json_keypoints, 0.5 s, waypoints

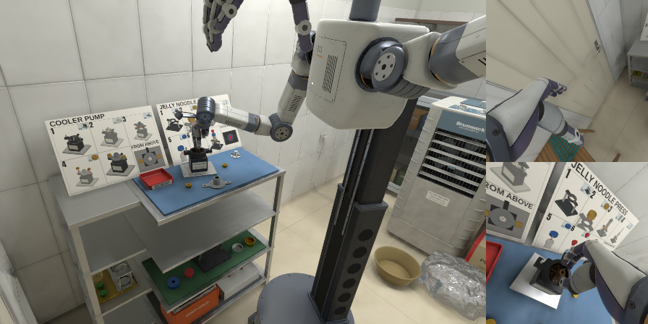R 462 -394 145, -1 0 -100, 10 -99 0, 22, tips 15 28 124, 24 66 125, 6 65 125, -10 40 66, -21 39 60. L 442 400 646, 0 0 -100, -100 0 0, 96, tips 15 12 123, 21 -106 124, 4 -106 125, -13 -107 122, -28 -104 102. Camera 548 763 676, -22 -86 -47, -97 22 6
{"right": {"points": [462.5, -393.2, 265.5, 459.7, -372.7, 145.4, 464.1, -414.7, 145.5], "thumb": [15.1, 28.1, 124.4], "index": [23.6, 65.6, 125.1], "middle": [5.9, 65.2, 124.8], "ring": [-10.0, 40.2, 66.4], "little": [-21.0, 38.9, 59.9]}, "left": {"points": [442.4, 400.3, 766.0, 384.4, 400.3, 646.0, 500.4, 400.3, 646.0], "thumb": [15.0, 12.0, 123.1], "index": [21.1, -105.7, 124.2], "middle": [4.0, -106.2, 125.3], "ring": [-12.5, -106.9, 121.5], "little": [-28.1, -104.4, 102.2]}}

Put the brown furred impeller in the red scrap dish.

{"right": {"points": [462.5, -393.2, 251.0, 460.1, -377.3, 130.9, 463.6, -410.1, 131.0], "thumb": [15.1, 33.1, 124.4], "index": [23.6, 61.5, 125.1], "middle": [5.9, 61.2, 124.8], "ring": [-10.0, 40.2, 66.5], "little": [-20.7, 38.7, 59.3]}, "left": {"points": [442.2, 400.2, 766.1, 384.2, 400.2, 646.1, 500.2, 400.3, 646.1]}}
